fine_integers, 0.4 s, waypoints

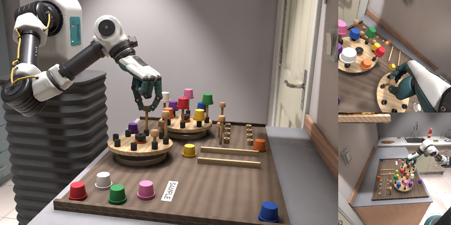R 475 -411 126, -1 -6 -100, 99 -17 0, 12, tips 16 31 124, 24 60 125, 7 57 125, -10 43 56, -22 42 51. Base. Camera 713 -1265 350, -19 95 -26, 98 20 0
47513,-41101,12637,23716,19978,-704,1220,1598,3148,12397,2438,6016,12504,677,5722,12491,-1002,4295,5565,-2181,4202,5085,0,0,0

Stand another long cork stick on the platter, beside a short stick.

47466,-41292,12993,23917,20123,-351,3391,1516,2191,12402,2376,7121,12508,695,7157,12515,-1002,4145,5965,-2181,4052,5435,-5,3,-2
